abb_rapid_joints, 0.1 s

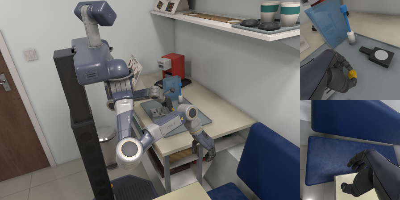R joints 97 62 -97 112 43 -81 50, 364 -404 114, -22 11 -97, 79 -56 -25, 44, tips 15 17 124, 21 76 126, 4 77 125, -12 77 122, -27 79 109. L joints 0 6 -37 100 -36 -91 101, 452 100 54, 31 -18 -93, -48 -88 1, 9, tips 15 -31 124, 16 -65 125, 6 -44 63, -10 -41 57, -22 -41 52. Torso joints 627. Base. Camera -51 -1045 827, 26 84 -48, 94 -34 -9
T_ROB_R: MoveAbsJ [97.2,62.2,-96.6,112.1,43.1,-81.3,50.3], vmax, fine, tool0;
T_ROB_R: g_MoveTo 44.3;
T_ROB_R: Set_thumb [15.0,17.1,124.4];
T_ROB_R: Set_index [20.6,76.2,125.9];
T_ROB_R: Set_middle [3.6,76.6,125.0];
T_ROB_R: Set_ring [-12.4,76.9,121.8];
T_ROB_R: Set_little [-27.4,78.8,109.2];
T_ROB_L: MoveAbsJ [0.1,6.0,-37.4,100.0,-35.8,-90.6,101.2], vmax, fine, tool0;
T_ROB_L: g_MoveTo 9.1;
T_ROB_L: Set_thumb [14.9,-30.7,123.9];
T_ROB_L: Set_index [15.8,-65.1,125.2];
T_ROB_L: Set_middle [6.1,-44.4,63.3];
T_ROB_L: Set_ring [-9.6,-40.9,57.3];
T_ROB_L: Set_little [-21.6,-40.6,51.9];
Set_torso [627.2];
Set_base [0.0,0.0,0.0];

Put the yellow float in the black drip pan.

T_ROB_R: g_MoveTo 44.6;
T_ROB_R: Set_thumb [15.1,17.1,124.4];
T_ROB_R: Set_index [21.0,77.0,125.9];
T_ROB_R: Set_middle [3.6,76.6,124.9];
T_ROB_R: Set_ring [-12.5,77.3,121.7];
T_ROB_R: Set_little [-27.3,78.7,109.2];
T_ROB_L: MoveAbsJ [0.0,6.8,-37.2,100.9,-35.8,-92.7,100.5], vmax, fine, tool0;
T_ROB_L: g_MoveTo 0.0;
T_ROB_L: Set_thumb [16.3,-42.2,120.6];
T_ROB_L: Set_index [17.2,-53.8,121.7];
T_ROB_L: Set_middle [6.0,-44.5,63.1];
T_ROB_L: Set_ring [-9.8,-40.9,57.3];
T_ROB_L: Set_little [-21.3,-40.6,51.7];
Set_base [0.1,0.0,0.0];
